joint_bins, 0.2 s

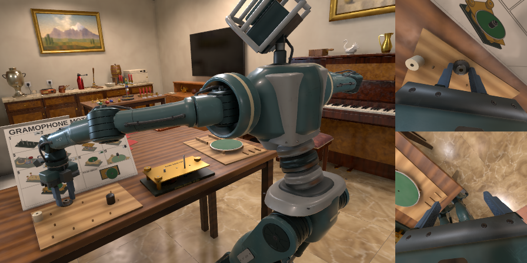R joints 115 99 -102 136 -83 102 -106, 267 -371 975, 0 0 -100, -58 -82 0, 101. L joints 86 65 -107 51 101 -73 6, 471 596 827, 0 1 -100, 35 -94 -1, 37. Torso joints 361. Base. Camera -441 705 1272, 76 -59 -28, -63 -78 -6

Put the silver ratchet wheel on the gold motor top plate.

128 128 128 128 128 128 128 235 128 128 128 128 128 128 128 77 128 128 128 128
